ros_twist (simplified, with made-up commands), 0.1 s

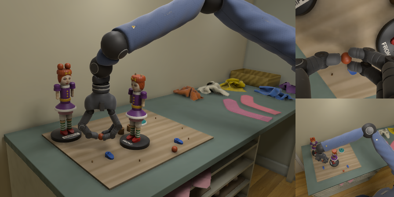R 822 174 55, 1 0 -100, -73 -68 -1, 11, tips 0 -18 158, 15 16 160, -15 16 160. Camera 290 885 488, 42 -86 -30, -89 -46 6

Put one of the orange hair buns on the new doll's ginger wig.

twist: {linear: {x: -0.002, y: 0.000, z: 0.230}, angular: {x: 0.00, y: 0.00, z: 0.00}}
gripper: {position: 0.000}
thumb: {thumb_x: 0.000, thumb_y: 0.000, thumb_z: 0.000}
index: {index_x: 0.000, index_y: 0.000, index_z: 0.000}
middle: {middle_x: 0.000, middle_y: 0.000, middle_z: 0.000}
